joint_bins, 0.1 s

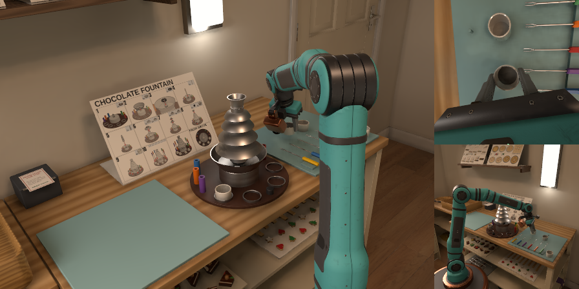R joints 47 6 106 -16 54 -130, 495 -545 70, 1 -34 -94, -100 -1 0, 48. Camera -136 676 729, 56 -69 -47, -79 -61 -5

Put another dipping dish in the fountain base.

127 120 136 128 128 127 90
